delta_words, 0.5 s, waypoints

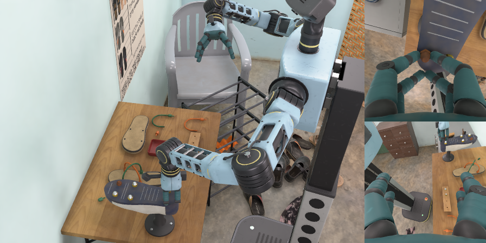R 127 923 1419, -1 51 -86, -97 19 13, 112, tips 19 -66 131, 19 66 131, -19 66 131, -19 -66 131. L -33 1160 924, 0 100 0, -7 0 100, 14, tips 18 15 131, 19 -15 131, -19 -8 128, -19 7 129. Base. Camera 1341, 0 66 75, 100 0 0

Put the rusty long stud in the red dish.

R right 0 L left 2 up 18 away 6 ccw 20 close 14t500495498i500510497m500500500r500500500 B500500500
